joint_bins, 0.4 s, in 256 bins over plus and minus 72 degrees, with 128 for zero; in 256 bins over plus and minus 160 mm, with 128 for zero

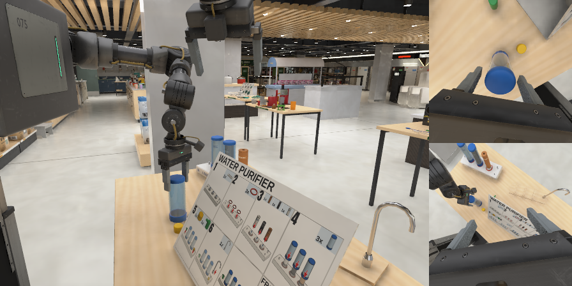R joints 102 34 -69 108 -83 12 -75, 532 -119 487, 21 46 -86, 91 -42 0, 110. L joints 86 20 -116 114 -66 -14 -38, 413 149 132, -1 0 -100, -65 -76 0, 77. Torso joints 869. Base. Camera 437 -665 480, 12 96 -26, 99 -13 0

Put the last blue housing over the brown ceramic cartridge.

128 128 128 128 128 128 128 255 126 128 127 125 129 127 126 179 128 128 128 128
